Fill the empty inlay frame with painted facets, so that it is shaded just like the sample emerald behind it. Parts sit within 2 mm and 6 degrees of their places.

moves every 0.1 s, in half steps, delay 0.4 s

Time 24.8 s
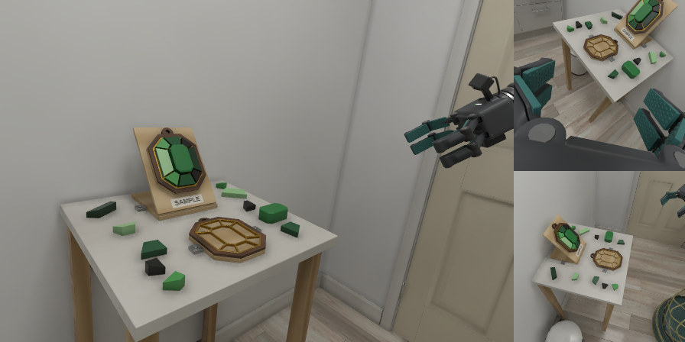C515 R582518388420560506509501600112e734428374

hold
R499500499 B505500504
B517500515
B532501528
B544502538
R492504503 B551502544
B552502544
B548502541
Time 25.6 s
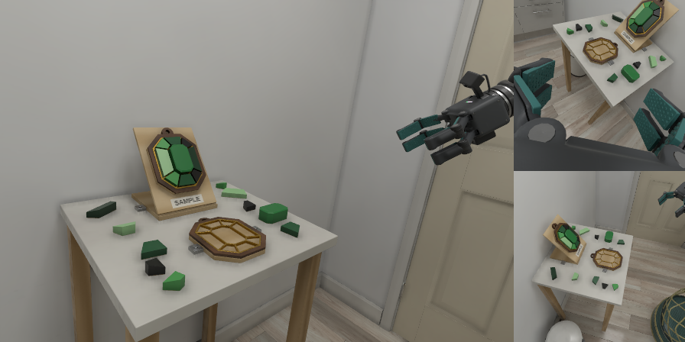C515 R572518391420560503505501600112e724428385

B539501533
B525500520
hold
R508494494
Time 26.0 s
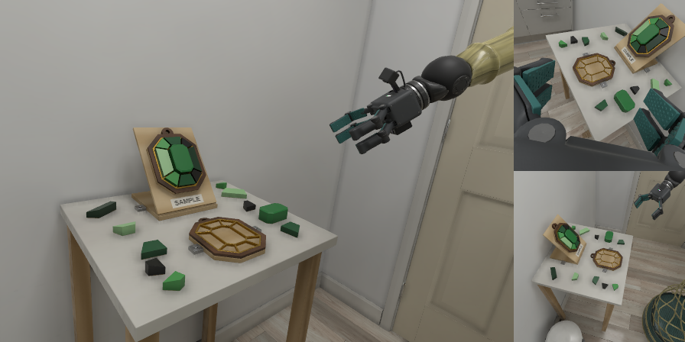C515 R540518402421560492491502600112e692428416

hold
hold
hold
hold
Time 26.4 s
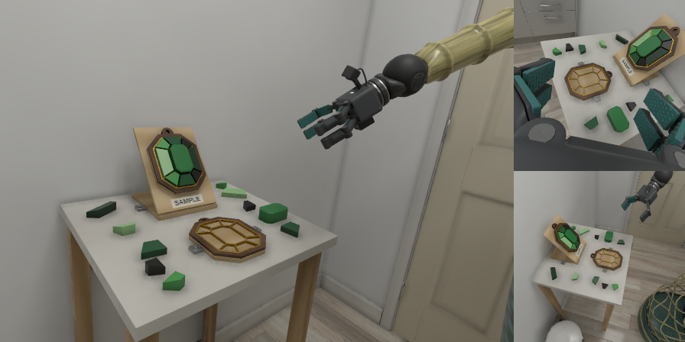C515 R532518405421560489488501599112e683427424

hold
hold
hold
R486512505501494494477e466476505
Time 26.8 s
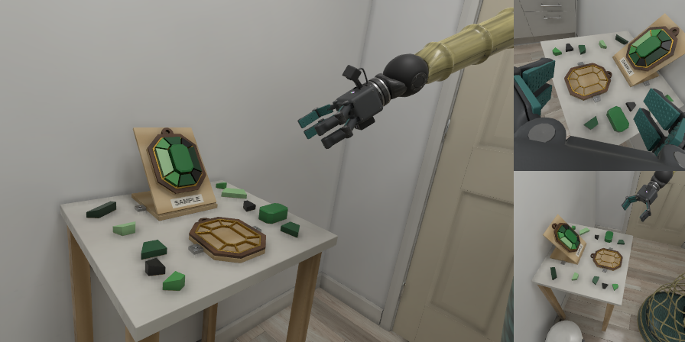C515 R531518405421560489488502599112e683428424

R473524510503490490460e442482519
R456536514503486488460e441514538
R454542516502484486470e440534546
R452544519504480485471e428528544
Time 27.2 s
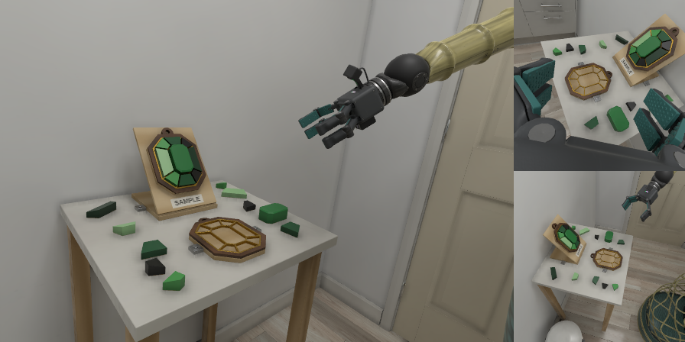C515 R531519405422561488486502599111e680426424

R444550521507478483500e406514541
R435558520509476481500e390518540
R432558519509476481500e394526537
R441554521507476483500e402528531
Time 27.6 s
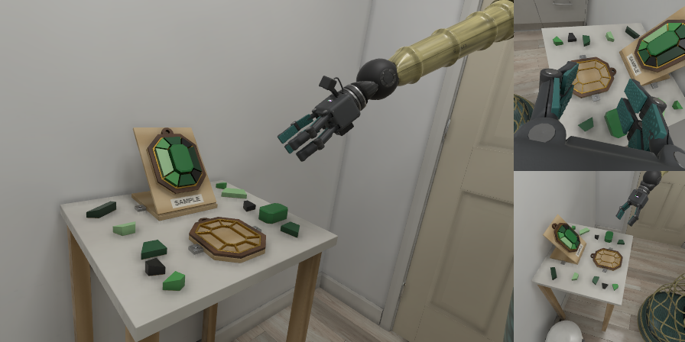C515 R521528409431570481474501597055e666430433

R456542517506482488500e424522521
R470528509506488491500e448514513
R485512503e475506506
Re493498500
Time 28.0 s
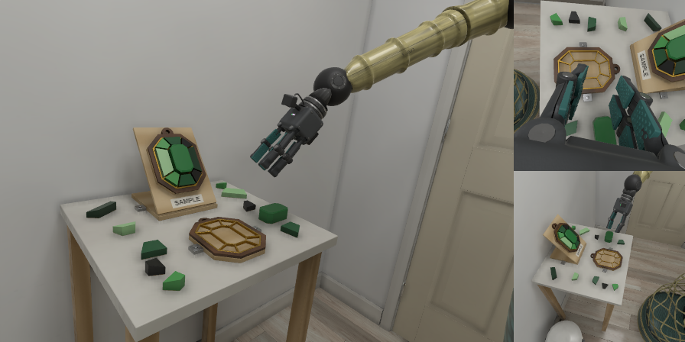C515 R508540414446580473457501590043e643435441

R500498500501500502500
hold
R500504503
R500516520500494500500
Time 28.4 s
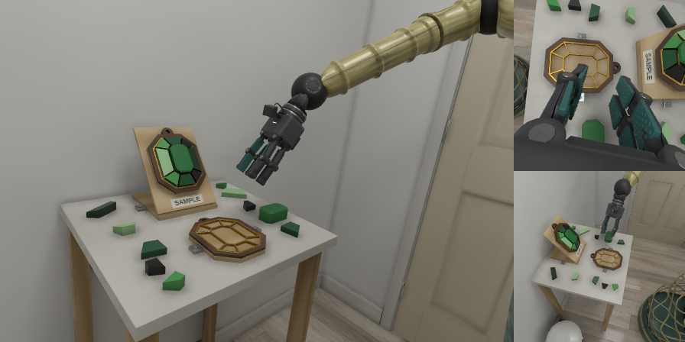C515 R503544415451583472452501588043e635437443

R498532541500488500500
R495548565500482500500
R492560577500478500500
R492564582500476500500
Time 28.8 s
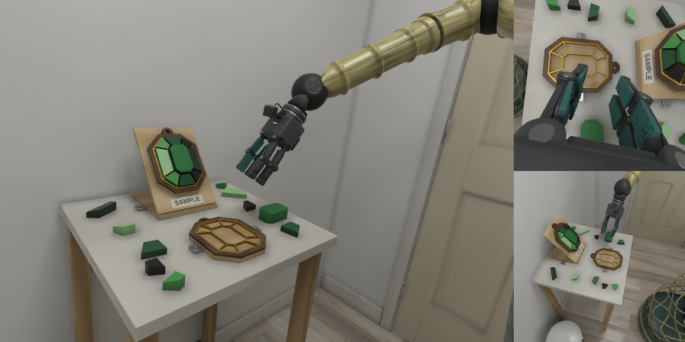C515 R503546417451583472450500587043e636440444

R495558575500478500500
R496546560500482500500
R496530540503488500500
R497514517
